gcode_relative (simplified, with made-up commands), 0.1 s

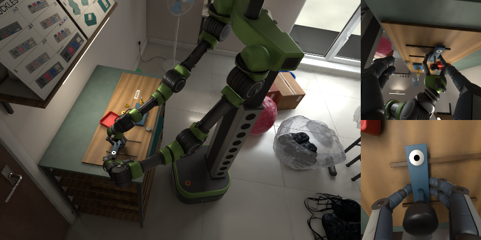R 667 127 909, -1 0 -100, -95 30 1, 29, tips 0 -24 145, 12 22 147, -12 22 147. L 645 282 1004, -22 -68 -70, 95 -30 0, 107, tips 0 63 145, 12 -61 146, -12 -61 147. Base. Camera 558 919 2082, -19 -62 -76, -98 17 11

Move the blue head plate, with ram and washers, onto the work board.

T1 G91 G1 X-0.4 Y-0.1 Z7.0 A0.0 B0.0 C0.0 S34.7
T1 M100 (thumb) 0.0 -1.4 0.1
T1 M100 (index) 0.0 1.8 0.1
T1 M100 (middle) 0.0 1.8 0.1
T2 G91 G1 X0.0 Y0.0 Z0.0 A0.0 B0.0 C0.0 S107.0
